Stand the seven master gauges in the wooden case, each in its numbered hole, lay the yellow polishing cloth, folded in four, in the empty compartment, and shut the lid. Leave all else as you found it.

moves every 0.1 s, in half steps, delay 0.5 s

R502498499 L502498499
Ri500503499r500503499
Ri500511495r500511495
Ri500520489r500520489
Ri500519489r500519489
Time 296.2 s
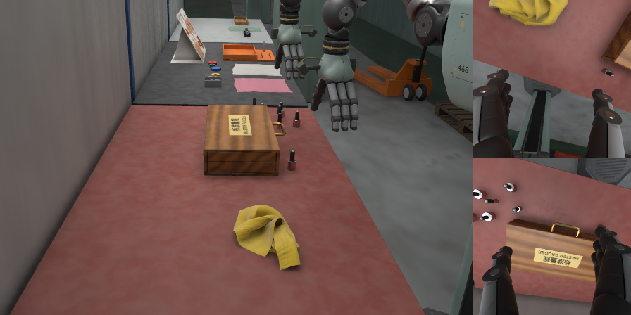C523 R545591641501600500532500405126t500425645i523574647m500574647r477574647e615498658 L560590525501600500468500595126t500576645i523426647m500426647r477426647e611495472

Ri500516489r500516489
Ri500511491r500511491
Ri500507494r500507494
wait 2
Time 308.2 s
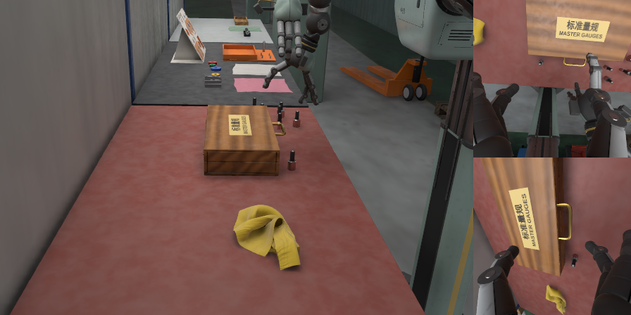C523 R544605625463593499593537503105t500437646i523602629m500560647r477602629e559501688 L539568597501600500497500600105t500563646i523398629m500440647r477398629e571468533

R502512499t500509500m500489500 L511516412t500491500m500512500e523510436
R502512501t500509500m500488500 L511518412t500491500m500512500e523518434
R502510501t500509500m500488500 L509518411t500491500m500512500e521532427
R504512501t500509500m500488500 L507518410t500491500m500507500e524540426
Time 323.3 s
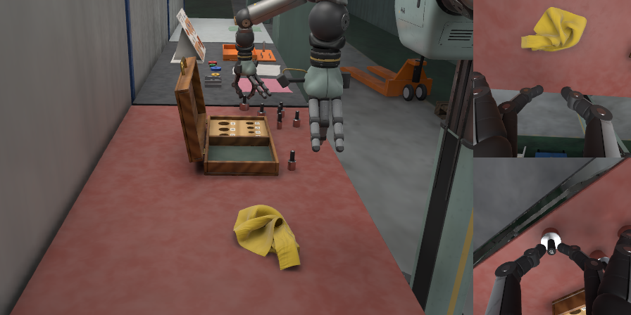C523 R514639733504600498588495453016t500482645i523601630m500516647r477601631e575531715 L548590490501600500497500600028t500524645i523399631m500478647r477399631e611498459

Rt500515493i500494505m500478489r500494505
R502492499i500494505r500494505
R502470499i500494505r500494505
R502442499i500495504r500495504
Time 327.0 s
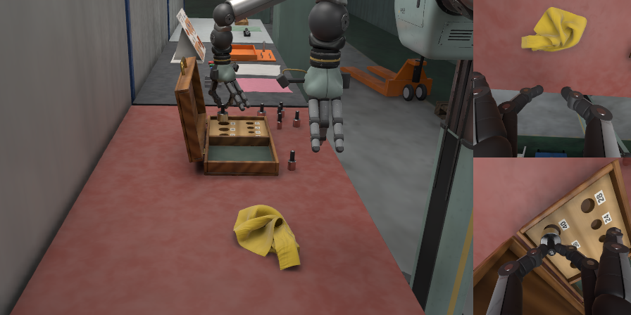C523 R494629666505600498588495453008t500486644i523588641m500511646r477589640e556526686 L548590490501600500497500600028t500524645i523399631m500478647r477399631e611498459

hold
R504498499
hold
hold
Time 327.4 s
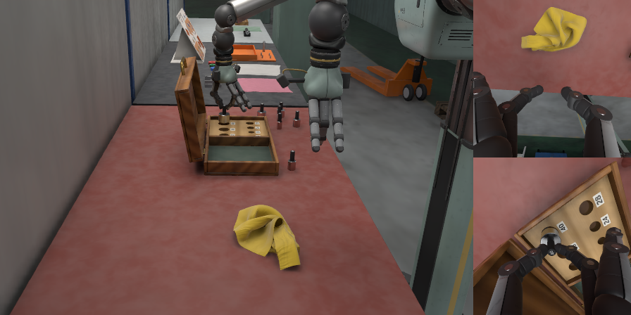C523 R495630666504600498588495453008t500486644i523588641m500511646r477589640e557526687 L548590490501600500497500600028t500524645i523399631m500478647r477399631e611498459

hold
R502498501
R501500502
R501502502
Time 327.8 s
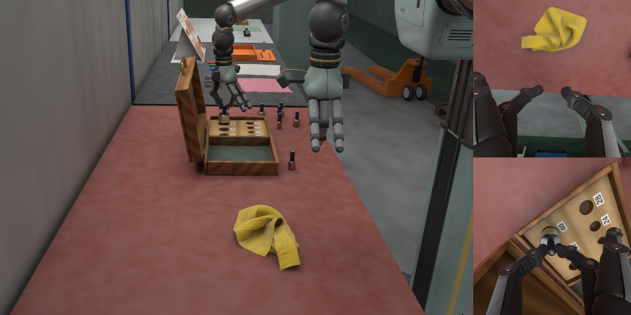C523 R495630666505600498588495453008t500486644i523588641m500511646r477589640e557526687 L548590490501600500497500600028t500524645i523399631m500478647r477399631e611498459

R504504501
R504504501
R504502501
R504502501
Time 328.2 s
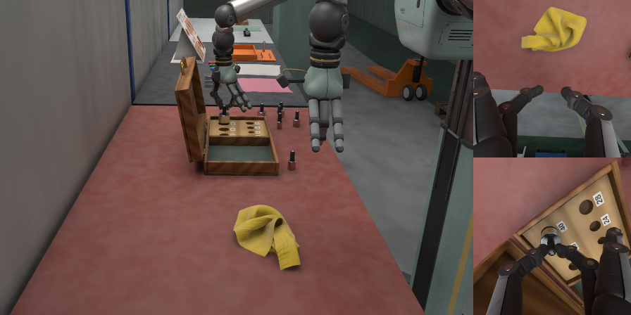C523 R495631666505600498588495453008t500486644i523588641m500511646r477589640e557526687 L548590490501600500497500600028t500524645i523399631m500478647r477399631e611498459

R504502501
hold
hold
hold
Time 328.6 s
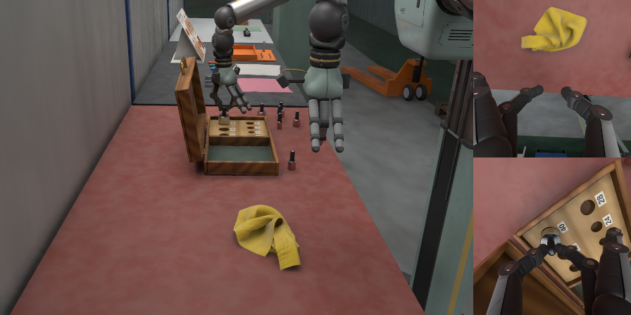C523 R495632666505600498588495453008t500486644i523588641m500511646r477589640e557527686 L548590490501600500497500600028t500524645i523399631m500478647r477399631e611498459

R504504501
R504512501
R504516501
R501516502t500511496m500484493
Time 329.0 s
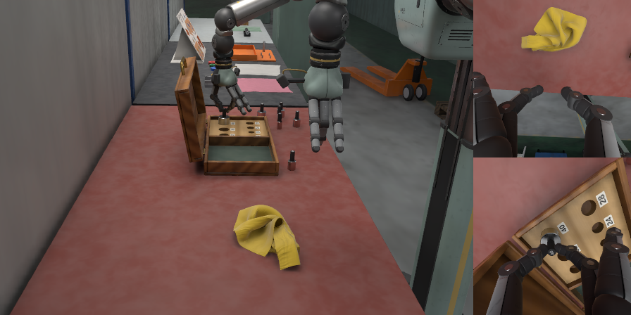C523 R495633666505600498588495453008t500486644i523588641m500511646r477589640e557528686 L548590490501600500497500600028t500524645i523399631m500478647r477399631e611498459

R504510501t500504499m500494498
Rt500499500i500501500m500501500
hold
Rt500499500
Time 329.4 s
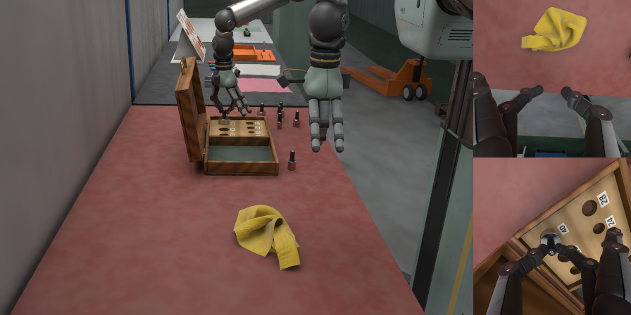C523 R495635666505600498588495453008t500486644i523588641m500511646r477589640e557529686 L548590490501600500497500600028t500524645i523399631m500478647r477399631e611498459

Ri500500501m500501500
Rt500498500m500503500
Rt500494500i500504497m500507500r500504497
Rt500493499i500509493r500509494
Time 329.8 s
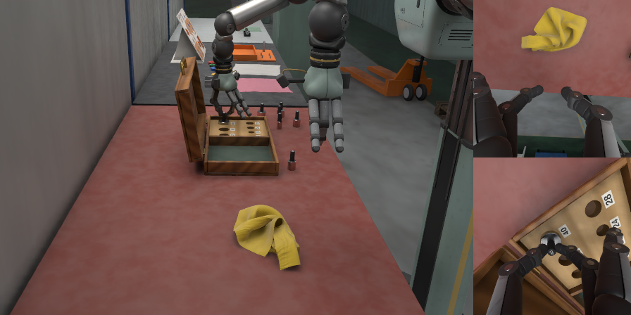C523 R495637666504600498588495453010t500484645i523588641m500512647r477589640e556530685 L548590490501600500497500600028t500524645i523399631m500478647r477399631e611498459

Rt500495500i500508494
Rt500499500i500513489r500505496
Rt500501500r500507494
R501494502
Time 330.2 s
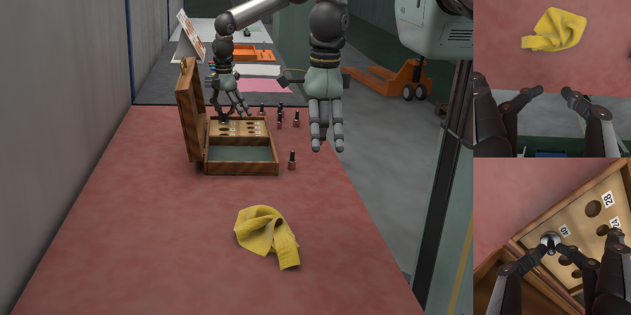C523 R495637666504600498588495453013t500483645i523588641m500513647r477589640e556530685 L548590490501600500497500600028t500524645i523399631m500478647r477399631e611498459

R501474502i500506495
R508452502500502500500t500499500i500506495m500502500r500502498
R527444506500512500500
R549450512500524500500m500502500r500501499
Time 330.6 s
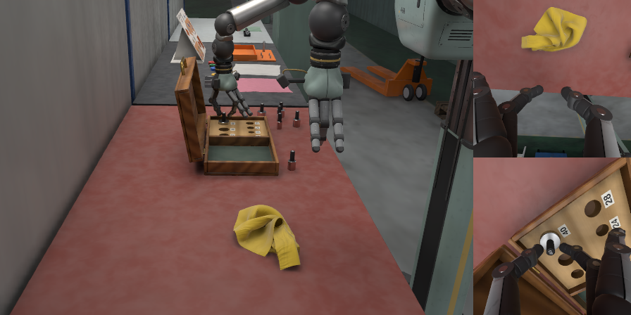C523 R495637666505600498588495453025t500477645i523592638m500519647r477596634e556530685 L548590490501600500497500600028t500524645i523399631m500478647r477399631e611498459

R581470524498540499500t500499500i500502498
R608488529498552499500
R620498533498556499500e569502599
R620500531499558498500i500502498
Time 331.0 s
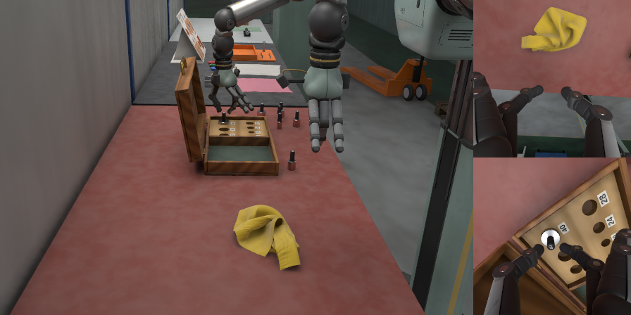C523 R495632666504600498588495453025t500478645i523599633m500520647r477602630e557527687 L548590490501600500497500600028t500524645i523399631m500478647r477399631e611498459

R621500529499560498500
R617500526500558500500
R615502527500558500500
R609508528499554498500
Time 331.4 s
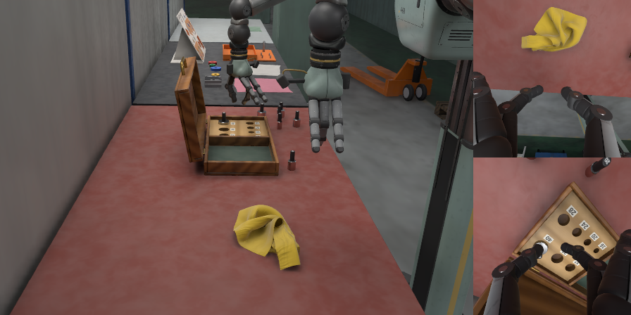C523 R511625670503600497571496430027t500477645i523601630m500522647r477602629e567524707 L548590490501600500497500600028t500524645i523399631m500478647r477399631e611498459

R595516524499542498500
R574522517498524499500
R557526512500510500500
R543526510
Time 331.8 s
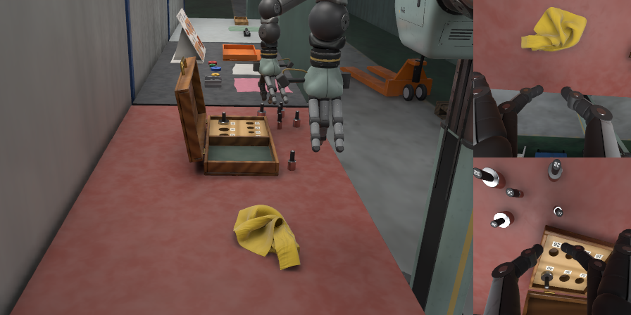C523 R537625676501600496535496406028t500476645i523601631m500522647r477602629e586525726 L548590490501600500497500600028t500524645i523399631m500478647r477399631e611497460

R526516505
hold
hold
hold
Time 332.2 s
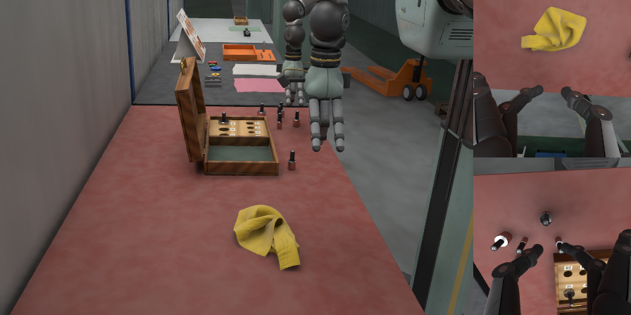C523 R557628681500600495504495400028t500476645i523601631m500522647r477602629e602526735 L548590490500600500497500600028t500524645i523399631m500478647r477399631e611497460

hold
hold
R500500500
hold
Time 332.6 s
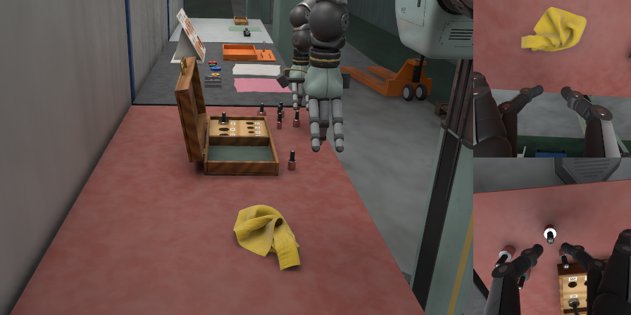C523 R562632683500600495503495400028t500476645i523601631m500522647r477602629e605527737 L548590490501600500497500600028t500524645i523399631m500478647r477399631e611497460

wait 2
R506514502
R510530503t500502500i500502498m500498500
R510532503m500497499e491506495
R506526502t500506498i500499500m500490497r500497503
R502514501t500502500i500502498m500498500r500501500
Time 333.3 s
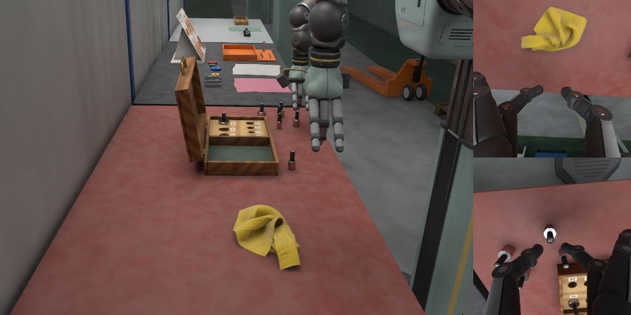C523 R562632683500600495503495400028t500476645i523601631m500522647r477602629e605527736 L548590490501600500497500600028t500524645i523399631m500478647r477399631e611497460

R502504501t500504500m500497501
Rt500503501m500498502
Rt500504501m500496501
Rt500504500m500495500r500501499
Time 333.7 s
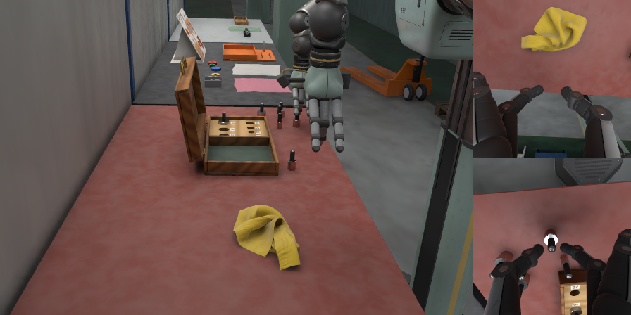C523 R564638683500600495503495400024t500478645i523600632m500520646r477602629e604529736 L548590490501600500497500600028t500524645i523399631m500478647r477399631e611497460

Rt500505500m500494500
Rt500505500m500498500
Rt500503499m500493497r500501499
Rt500509496i500500499m500485493r500499501
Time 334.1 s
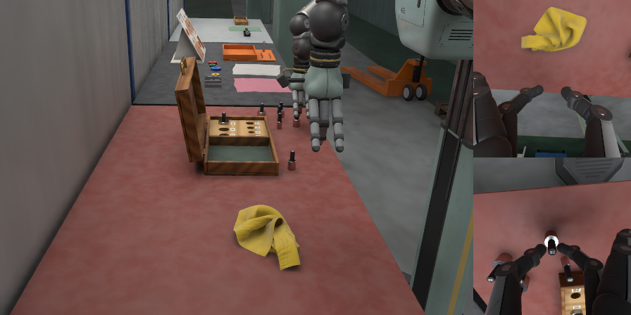C523 R564639683500600495503495400016t500482645i523599632m500515647r477602630e604529736 L548590490501600500497500600028t500524645i523399631m500478647r477399631e611498460

Rt500514493i500497502m500477488r500495504
Ri500495504m500477488r500493506
R502494501t500514493i500495503m500477488r500493505
R502472499t500514494i500497502r500494505
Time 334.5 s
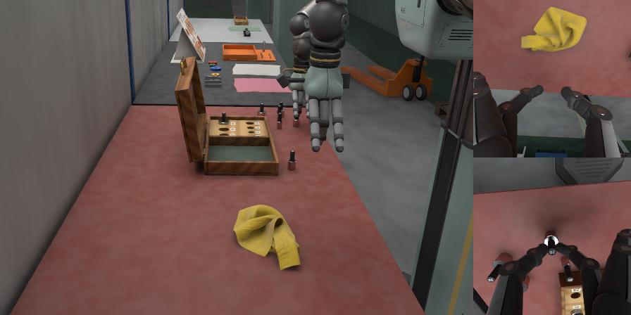C523 R564639683500600495503495400010t500485646i523599632m500513648r477601631e604529736 L548590490501600500497500600028t500524645i523399631m500478647r477399631e611498460

R502448499r500494504
R502428499i500501499r500493504
R497418497
R472424490i500502499r500495503
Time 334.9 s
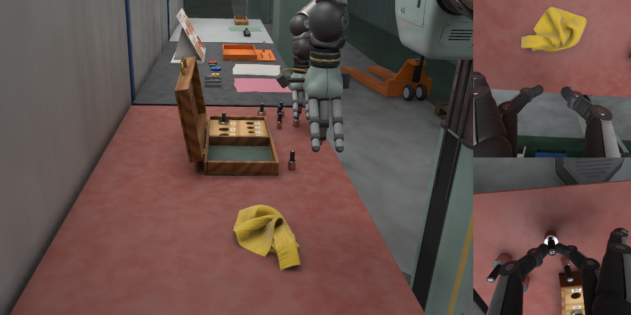C523 R564639683500600495503495400008t500486645i523592638m500511647r477595635e604529736 L548590490501600500497500600028t500524645i523399631m500478647r477399631e611498460

R443438481r500495503
R413464470e423488465
R394488465e404494449
R386498463e403496440
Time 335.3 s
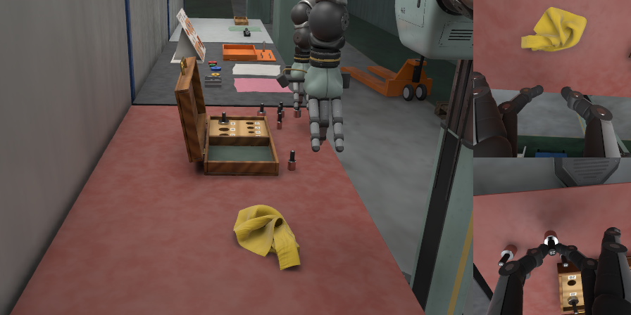C523 R563628683500600495503495400008t500486644i523586642m500511647r477587641e607526737 L548590490501600500497500600028t500524645i523399631m500478647r477399631e611498460

R388498463
R396500465
R409508469e426490433
R439528480e451498448
